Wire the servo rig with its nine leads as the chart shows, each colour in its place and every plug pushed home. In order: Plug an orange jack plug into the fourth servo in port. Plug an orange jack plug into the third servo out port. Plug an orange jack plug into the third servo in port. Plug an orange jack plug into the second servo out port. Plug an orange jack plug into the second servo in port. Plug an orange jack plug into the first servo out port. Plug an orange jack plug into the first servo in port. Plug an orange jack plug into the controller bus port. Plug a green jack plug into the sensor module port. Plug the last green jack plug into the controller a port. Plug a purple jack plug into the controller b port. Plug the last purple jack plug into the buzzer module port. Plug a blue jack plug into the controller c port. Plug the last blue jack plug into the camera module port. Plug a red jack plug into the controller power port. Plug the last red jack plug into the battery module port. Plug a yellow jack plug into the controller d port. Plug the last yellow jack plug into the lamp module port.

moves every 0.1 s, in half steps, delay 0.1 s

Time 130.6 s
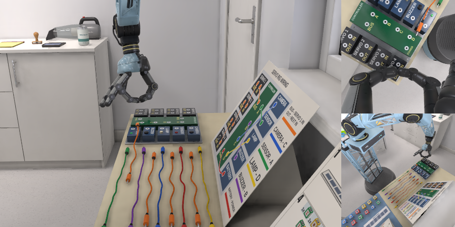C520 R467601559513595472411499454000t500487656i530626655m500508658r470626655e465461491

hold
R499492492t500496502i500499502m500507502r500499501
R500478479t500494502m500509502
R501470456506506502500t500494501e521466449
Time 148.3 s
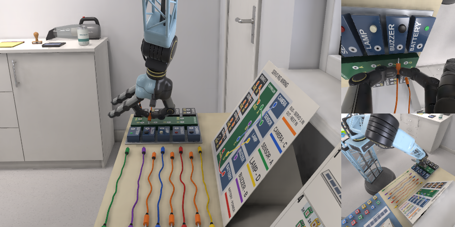C520 R477606532483591538402481501003t500486657i530623659m500512660r470625657e484461424

R500508484481498497500
R500498476487498491500
R499492459489498485500
R499486449487498481500
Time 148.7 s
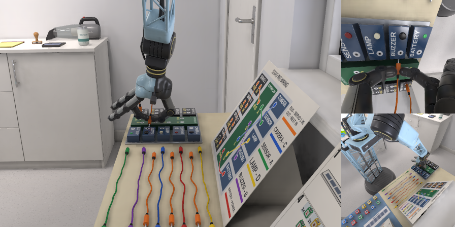C520 R478607529486595526401485501004t500486657i530623659m500513660r470625657e483457433

R499472465492498485500
R499456489498498493500
R501438508505494494500
R502428525511484491500
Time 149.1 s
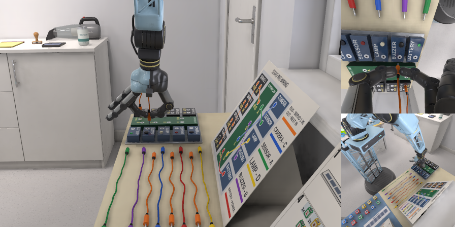C520 R477601523494597523400493500004t500486658i530623659m500513660r470625657e477442440

R505450552509466492500
R508480573504452498500
R513498583502442501500
R511500591502438501500
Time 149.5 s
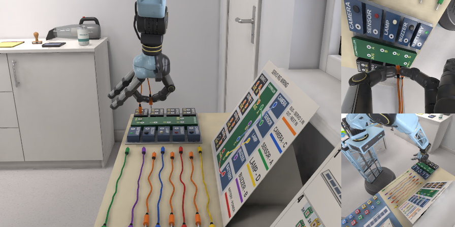C520 R479592535491596526404498473004t500486658i530623659m500513660r470625657e478442435

R509502596502434501500
R510504601502432501500
R511508600501434498500
R508522579501448498500
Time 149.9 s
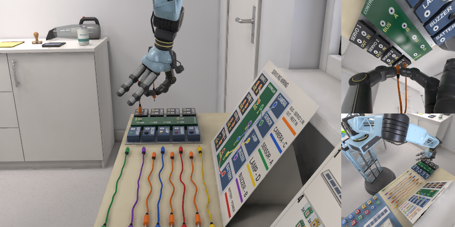C520 R482591555478596519428498431004t500486658i530623659m500513660r470625657e484465441

R507540553501464498500
R505548525501482498500
R501542508
R498524499
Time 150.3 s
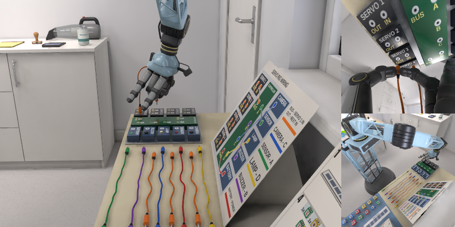C520 R483599564475596514446498416004t500486658i530623659m500513660r470625657e484480454

hold
R501500498
hold
R500502500
R500506500500500503500
